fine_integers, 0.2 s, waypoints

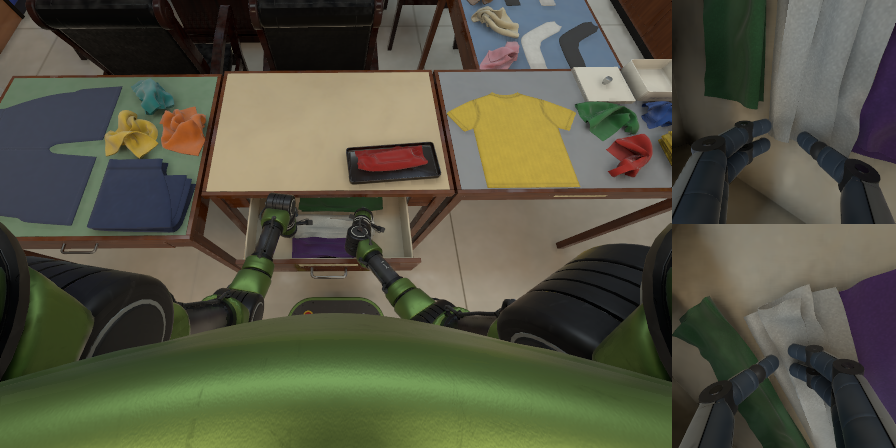R 478 -89 662, 34 0 -94, -89 33 -32, 10, tips 0 -14 145, 12 13 147, -12 13 146. L 478 166 669, 47 0 -88, -88 -1 -47, 28, tips 0 23 145, 12 -22 147, -12 -22 147. Base. Head 0 69. Camera 88 0 1638, 36 0 -93, 0 -100 0
47839,-8911,66212,-16431,23248,-2859,965,0,-1406,14521,1151,1284,14669,-1151,1254,14648,47807,16555,66941,-19516,19366,-4867,2776,0,2302,14542,1152,-2189,14664,-1152,-2180,14672,0,0,0,2,11983

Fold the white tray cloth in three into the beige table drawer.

47846,-8921,66202,-16430,23249,-2857,977,0,-1434,14486,1152,1295,14730,-1152,1354,14623,48581,16310,66824,-19518,19373,-4868,2765,0,2236,14534,1151,-2205,14658,-1152,-2196,14667,-8,-4,-1,5,11983
